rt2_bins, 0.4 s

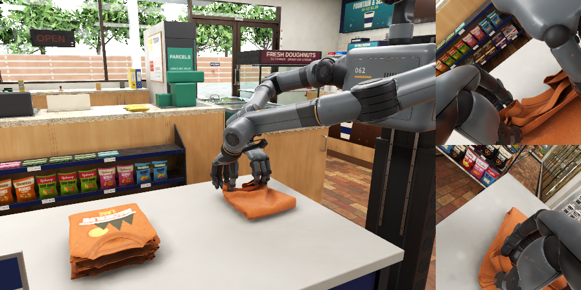R 394 -230 842, 1 12 -99, 7 99 12, 24, tips 17 27 123, 25 67 124, 6 67 124, -14 67 121. L 522 -236 842, 0 5 -100, 9 100 4, 23, tips 16 -27 123, 25 -67 125, 6 -67 124, -14 -67 121. Base. Camera 1032 564 1221, -49 -84 -24, -86 51 0

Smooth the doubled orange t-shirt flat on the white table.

0 127 117 127 116 128 128 191 128 128 128 128 128 128 128 128 128 128 128 128 127 116 128 123 128 128 192 128 128 128 128 128 128 128 128 128 128 128 128 128 128 128
